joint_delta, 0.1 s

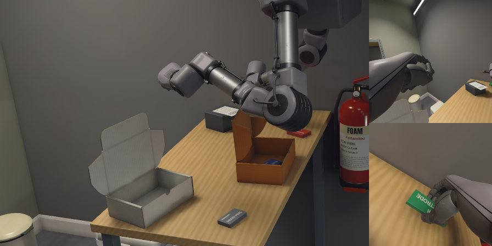R joints 12 17 52 -23 -64 98, 420 -539 883, 0 0 -100, -2 -100 0, 38, tips 15 17 125, 22 70 126, 5 70 125, -13 69 122, -32 64 109. L joints -22 34 136 70 -35 -7, 400 173 1202, 26 -69 -68, -78 26 -57, 0, tips 32 -78 94, 27 -111 121, 5 -40 64, -11 -37 59, -27 -36 54. Torso joints 689. Base. Camera -465 1573 1665, 50 -80 -34, -86 -49 -11

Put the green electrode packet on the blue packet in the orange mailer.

R403507679523430464485t501514498i499493499m500497499r500498500l500500500 L499501500500501500500t500500500i500500500m500500500r500500500l500500500 B500500500
